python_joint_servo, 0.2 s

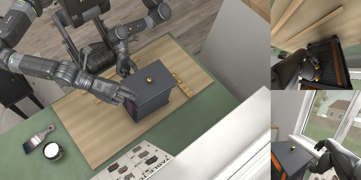R joints 97 58 -85 94 93 -26 17, 619 -189 1088, 35 50 -79, 79 29 53, 60, tips 15 9 125, 24 84 125, 7 84 126, -10 40 66, -22 39 59. L joints 55 9 -70 107 1 -80 -88, 532 -71 936, 100 -2 5, -4 46 89, 21, tips 15 -28 124, 23 -64 125, 6 -65 126, -10 -43 56, -22 -42 51. Torso joints 255. Base. Camera 926 -383 1887, -34 26 -90, 59 80 1
right.servo_j([1.699, 1.011, -1.487, 1.647, 1.628, -0.447, 0.293])
right.gripper.move(0.060)
right.move_thumb(0.015, 0.009, 0.125)
right.move_index(0.024, 0.084, 0.125)
right.move_middle(0.007, 0.084, 0.126)
right.move_ring(-0.010, 0.040, 0.066)
right.move_little(-0.022, 0.039, 0.059)
left.servo_j([0.964, 0.153, -1.228, 1.867, 0.018, -1.395, -1.542])
left.gripper.move(0.021)
left.move_thumb(0.015, -0.028, 0.124)
left.move_index(0.023, -0.064, 0.125)
left.move_middle(0.006, -0.065, 0.126)
left.move_ring(-0.010, -0.043, 0.056)
left.move_little(-0.022, -0.042, 0.051)
torso.move(0.255)
base.move(0.000, 0.000, 0.000)

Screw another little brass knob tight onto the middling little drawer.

right.servo_j([1.698, 1.011, -1.486, 1.647, 1.630, -0.447, 0.292])
right.move_thumb(0.014, 0.009, 0.125)
right.move_index(0.024, 0.085, 0.125)
right.move_little(-0.021, 0.039, 0.059)
left.servo_j([0.779, 0.216, -1.086, 1.925, -0.071, -1.060, -1.301])
left.gripper.move(0.022)
left.move_thumb(0.015, -0.027, 0.124)
left.move_index(0.024, -0.063, 0.125)
left.move_ring(-0.010, -0.042, 0.058)
left.move_little(-0.022, -0.041, 0.052)
